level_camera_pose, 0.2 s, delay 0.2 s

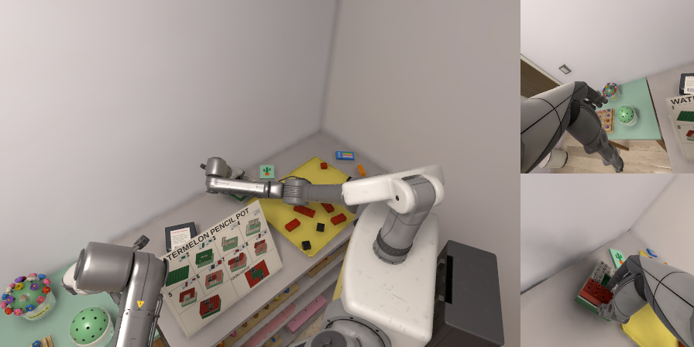R -132 1053 1048, 0 100 0, 62 0 78, 14, tips 15 29 134, 16 71 135, 7 49 67, -11 47 60. L -358 675 342, 0 100 0, 91 0 -42, 104, tips 9 10 133, 25 -112 135, 6 -113 135, -11 -113 131. Base. Camera 1913, -1 68 73, 100 1 0
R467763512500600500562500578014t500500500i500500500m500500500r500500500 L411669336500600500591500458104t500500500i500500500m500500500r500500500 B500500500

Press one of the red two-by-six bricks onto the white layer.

R468764512500600500562500578000t497524492i504475491r500499500
